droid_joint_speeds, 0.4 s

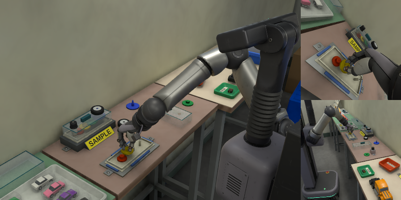R joints 143 0 61 108 -82 -50 91, 415 151 45, 0 0 -100, 97 22 0, 7, tips 12 29 105, 20 49 105, 5 49 106, -8 37 47. Torso joints 547. Base. Camera -283 669 712, 65 -58 -49, -66 -75 1

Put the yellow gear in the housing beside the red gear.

[-0.04, -0.01, -0.01, 0.02, -0.06, 0.01, 0.05, 1.00, 0.000, 0.000, 0.000, 0.000, 0.000, 0.000, 0.000, 0.000, 0.000, 0.000, 0.000, 0.000, 0.000, 0.000, 0.000, 0.000]
